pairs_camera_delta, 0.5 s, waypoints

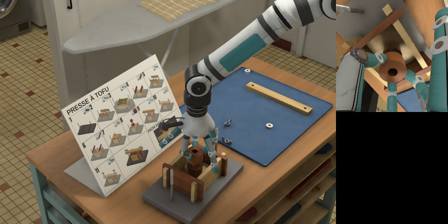R 82 119 1461, 1 81 59, 61 -47 64, 40, tips 0 -28 146, 100 -32 140, 17 24 146, -16 22 145, -89 -29 145. Base. Camera 1086, -1 -81 -59

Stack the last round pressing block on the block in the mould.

position x=+0 y=+10 z=+8 grip=-15 thumb thumb_x=+0 thumb_y=+22 thumb_z=-11 index index_x=+0 index_y=+0 index_z=+1 middle middle_x=-11 middle_y=-20 middle_z=-11 ring ring_x=+9 ring_y=-15 ring_z=-8 little little_x=+0 little_y=+0 little_z=+0 | base forward=+0 left=+0 turn_left=+0.0
